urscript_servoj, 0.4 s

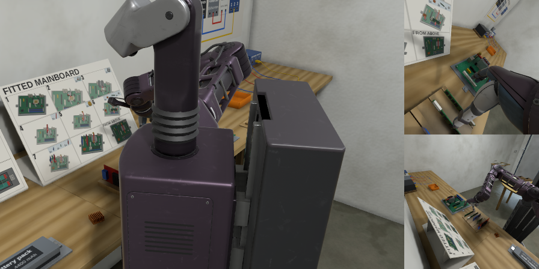R joints 54 120 -76 119 59 -81 116, 194 -578 119, -1 -3 -100, -27 -96 3, 81, tips 13 -10 103, 20 89 104, 5 90 105, -8 34 55, -18 33 50. Torso joints 603. Base. Camera -8 499 651, 3 -90 -43, -100 -6 5
servoj([0.9463, 2.0909, -1.3236, 2.0718, 1.0346, -1.4116, 2.0274])
rq_move(0)
set_thumb([0.013, -0.010, 0.103])
set_index([0.020, 0.089, 0.104])
set_middle([0.005, 0.090, 0.105])
set_ring([-0.008, 0.034, 0.055])
set_little([-0.018, 0.033, 0.050])
set_torso([0.603])
set_base([0.000, 0.000, 0.0000])

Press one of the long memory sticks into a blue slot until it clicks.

servoj([0.5612, 2.0106, -1.2059, 2.1430, 1.0790, -1.4119, 2.5130])
rq_move(102)
set_thumb([0.013, 0.009, 0.105])
set_index([0.020, 0.066, 0.105])
set_middle([0.005, 0.069, 0.105])
set_ring([-0.009, 0.034, 0.056])
set_little([-0.018, 0.033, 0.051])
